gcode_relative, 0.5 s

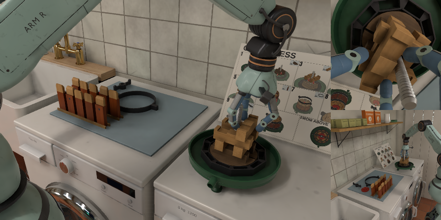R 479 -332 163, -1 6 -100, 0 100 6, 49, tips 0 -33 147, 28 16 146, -28 17 146. Base. Camera -161 -502 523, 74 49 -46, 55 -83 1

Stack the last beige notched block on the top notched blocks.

G91 G1 X0.3 Y-0.2 Z26.4 A0.0 B0.0 C0.0 S49.6
